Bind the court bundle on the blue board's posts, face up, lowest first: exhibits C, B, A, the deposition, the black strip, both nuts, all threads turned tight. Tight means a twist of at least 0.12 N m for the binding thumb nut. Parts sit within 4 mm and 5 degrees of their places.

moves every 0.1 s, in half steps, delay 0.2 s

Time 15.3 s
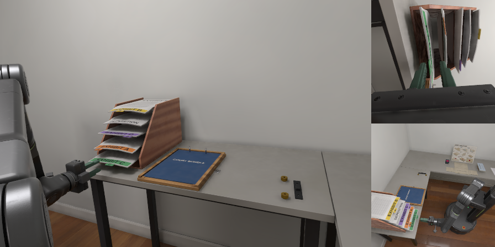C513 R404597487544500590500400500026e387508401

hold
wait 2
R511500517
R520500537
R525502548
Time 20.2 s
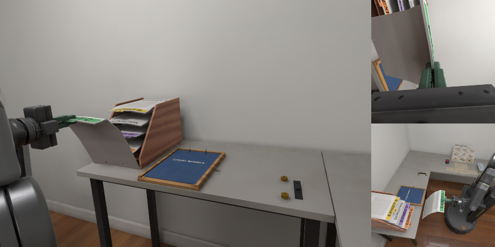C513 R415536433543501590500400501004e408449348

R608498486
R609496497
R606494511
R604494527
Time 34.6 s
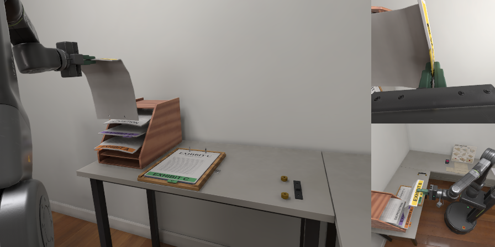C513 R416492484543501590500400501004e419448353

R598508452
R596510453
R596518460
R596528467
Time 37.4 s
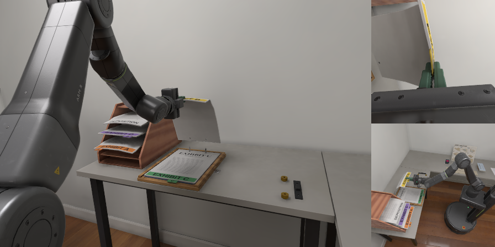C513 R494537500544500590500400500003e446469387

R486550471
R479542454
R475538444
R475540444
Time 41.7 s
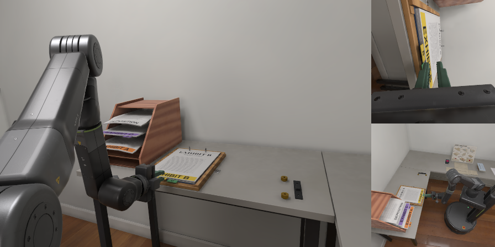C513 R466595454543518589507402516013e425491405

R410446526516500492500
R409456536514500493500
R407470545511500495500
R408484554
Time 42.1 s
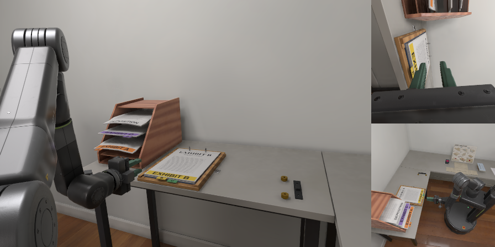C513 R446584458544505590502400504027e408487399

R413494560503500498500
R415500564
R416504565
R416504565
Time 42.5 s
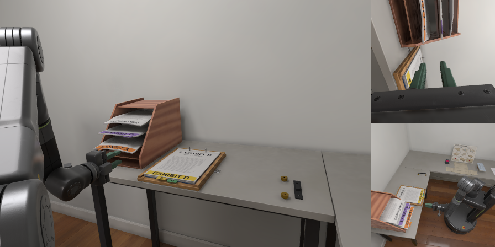C513 R426581470544500590500400500027e398490396

R427506570
R447510579
R474510573
R500510555
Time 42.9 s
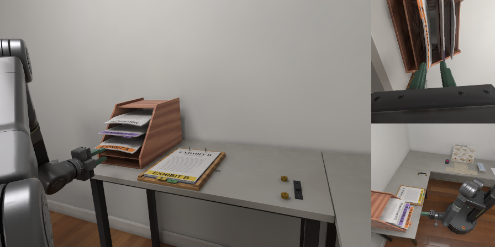C513 R411582484544500590500400500027e393494397

R512506533
R509502513
hold
R501498497
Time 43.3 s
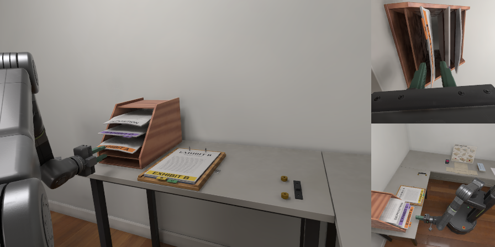C513 R408584497544500590500400500027e394501401

hold
hold
R511500517
R520502537
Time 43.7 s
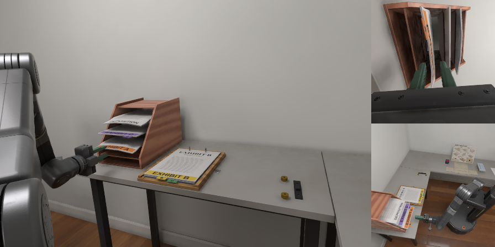C513 R408584497544500590500400500027e394501401

R525502548
R525502548
R522500541
R517500529
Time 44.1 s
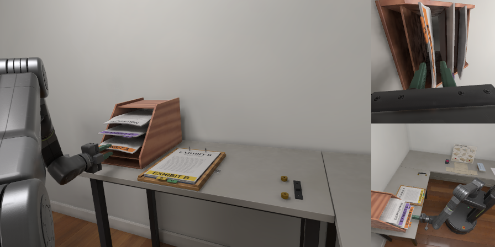C513 R413585507544500590500400500027e398505405

R508498516
hold
hold
R499498496500500500473
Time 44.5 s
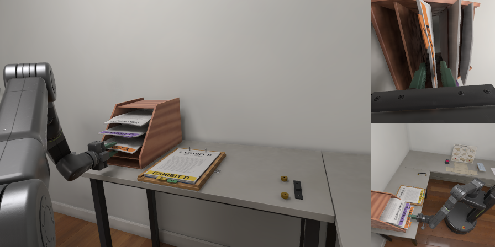C513 R415586511544500590500400500027e400507407

R501498497
hold
hold
hold
hold
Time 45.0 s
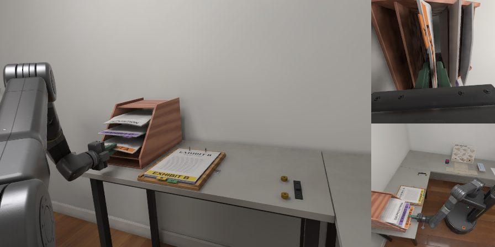C513 R415586511544500590500400500004e400507407

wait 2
R491496479
R483492461
R473488441
R464482428
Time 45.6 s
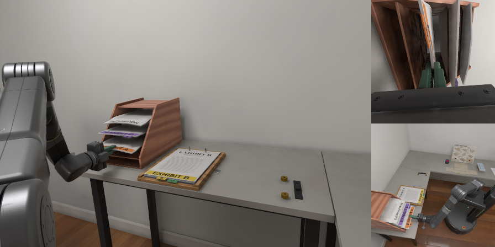C513 R414585509544500590500400500004e400506406

R459474417
R459462412
R459452412
R462444417
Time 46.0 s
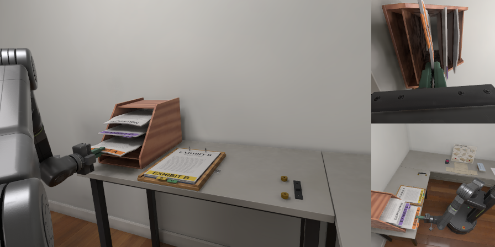C513 R406581493544500590500400500004e394498400

R466432427
R469420434
R475410444
R479404454
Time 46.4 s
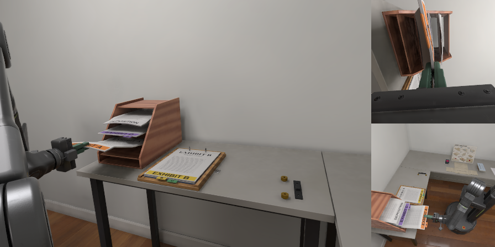C513 R397566474544500590500400500004e389481384

R483400463
R486398468
R483400463
R481406453
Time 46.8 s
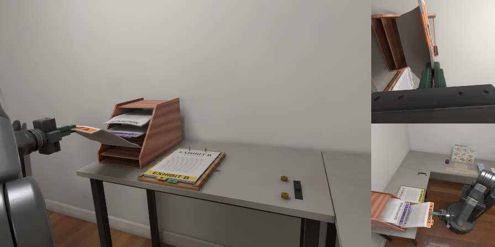C513 R393545465544501590500400501004e394465369

R494414444
R515424440
R551450447
R583478455
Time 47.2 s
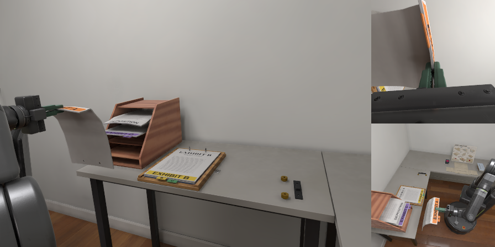C513 R391529455544501590500400501004e399455357

R600496462
R601500464
R601500464
R602500466
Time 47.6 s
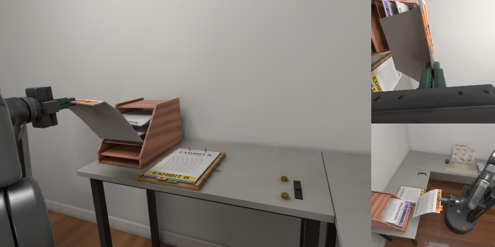C513 R409524446543500590500400500004e411448346

R604502472
R605504478
R606508490
R604512501
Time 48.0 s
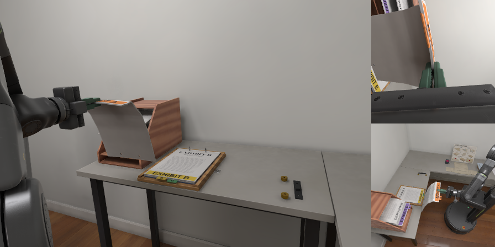C513 R434525439543500590500400501004e422444340

R603518514
R600518527
R594518543
R586514558
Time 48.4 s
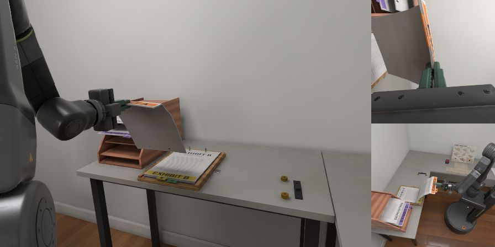C513 R456529442543501590500400501004e429445346

R572510572
R563506583
R554504592
R548502593
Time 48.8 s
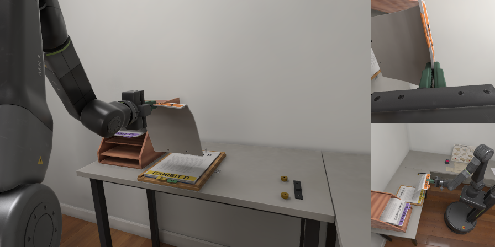C513 R471532455544501590500400501004e433448356

R544502595
R544502595
R545500593
R541498590
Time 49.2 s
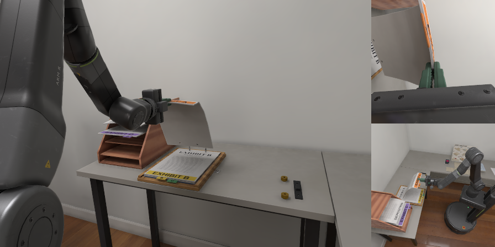C513 R482533475544501590500400501004e439455369

R537498581
R530498567
R522498548
R512496533
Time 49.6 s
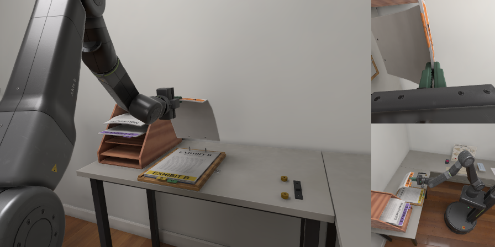C513 R492534495544501590500400501004e445465382

R507496517
hold
R499496498
hold
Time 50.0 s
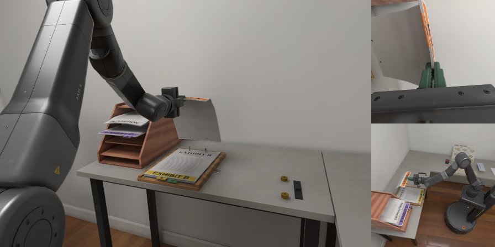C513 R494534500544501590500400501004e446467385

hold
hold
R499518498
R499540498
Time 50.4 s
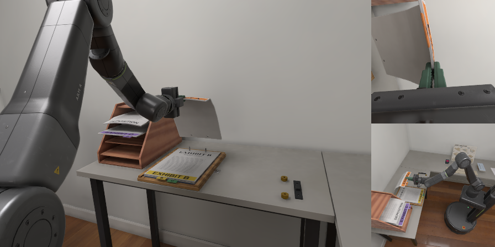C513 R494534500544501590500400501004e446467385

R493552490
R487550477
R481542460
R476536446
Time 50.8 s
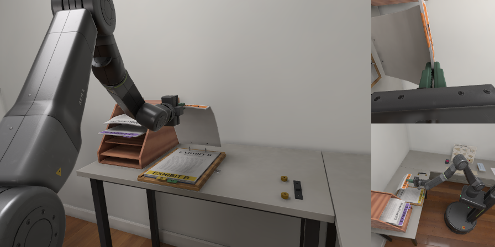C513 R492545498544501590500400501004e445472390

R474538443
R475542447
R477548451
R479552454
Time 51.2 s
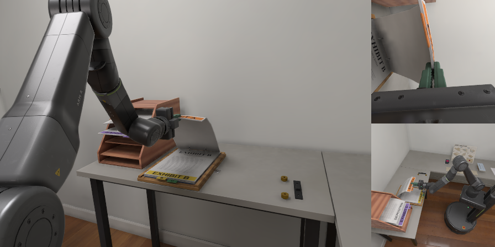C513 R488553488544500590500400500004e443472390

R481556457
R483558463
R485560467
R487560470
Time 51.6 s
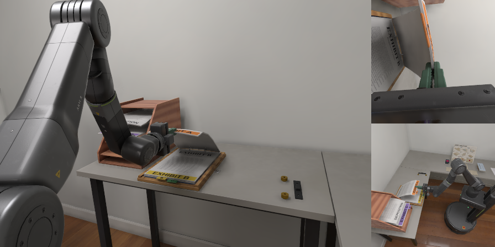C513 R483566478544500590500400500004e441479396

R489554476
R492544481
R494532484
R497520488
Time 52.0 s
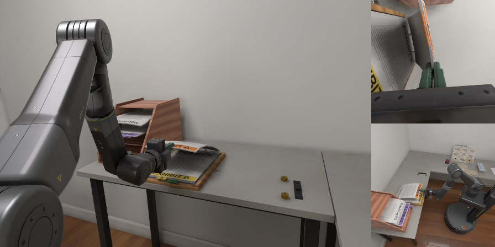C513 R480578473544500590500400500004e439487403

R496512491
R496510491
R498514494498500501500
R499520496495500503500
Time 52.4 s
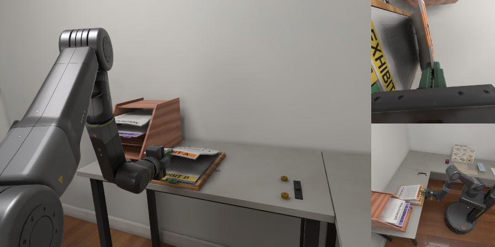C513 R479582471544500590500400500004e438490405

R499530496489500505500
R498538494487500506500
R497540492486500507500
R496540491486500507500
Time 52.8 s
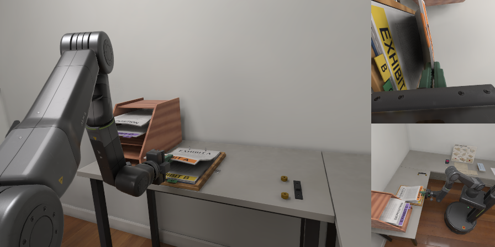C513 R479588470544509590504400508004e438492406

R496538491487500506500
R497532492489500505500
R499516496
R501504497498500501500
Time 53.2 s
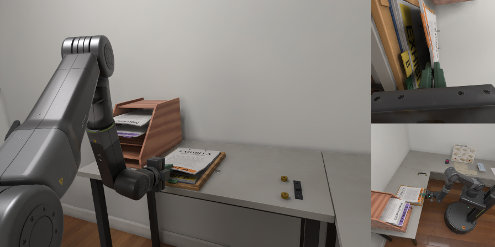C513 R478596469543519588508402517004e438493407

hold
hold
R501498497500500500510
hold
hold
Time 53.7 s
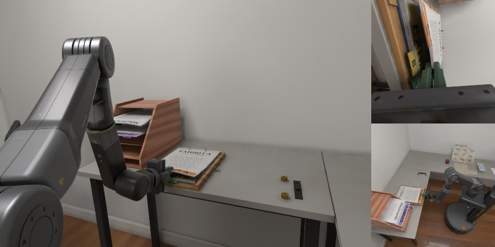C513 R478598469543521588509402519004e438494407

hold
R498496494
R490496478
R480494458
